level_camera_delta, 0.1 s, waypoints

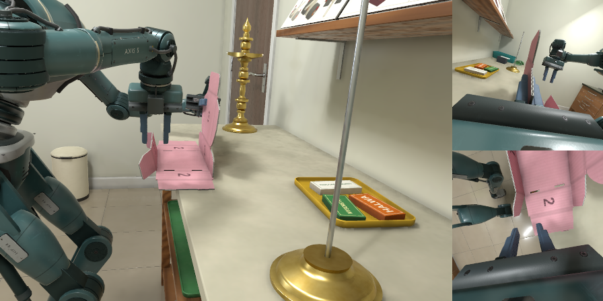R -150 184 783, -5 97 25, 98 0 19, 36. L -50 135 1076, 19 -17 -97, -98 -10 -18, 2. Base. Camera 1096, 1 25 97, 100 -6 0

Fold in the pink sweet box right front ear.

R437515526498500512500 L500514497502501502498 B500500500
